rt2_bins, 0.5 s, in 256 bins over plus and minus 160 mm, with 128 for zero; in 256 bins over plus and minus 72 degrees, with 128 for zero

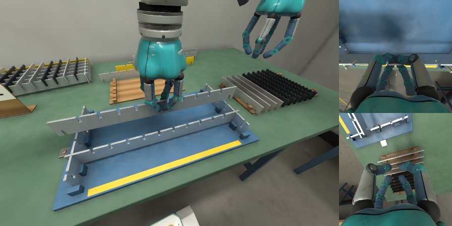R 378 -377 165, 0 -1 -100, 43 -90 1, 26, tips 0 -20 123, 20 0 123, 0 20 123, -20 0 123. L 344 -90 101, 1 5 -100, 65 -76 -3, 3, tips 0 8 121, 8 0 122, 0 -8 122, -8 0 122. Base. Head -22 44. Camera 152 -31 269, 66 -27 -69, -38 -92 0

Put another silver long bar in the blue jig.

0 128 128 128 128 128 128 202 128 128 128 128 128 128 128 128 128 128 128 128 128 127 128 128 128 128 255 128 128 128 128 128 128 128 128 128 128 128 128 128 128 128 128 128
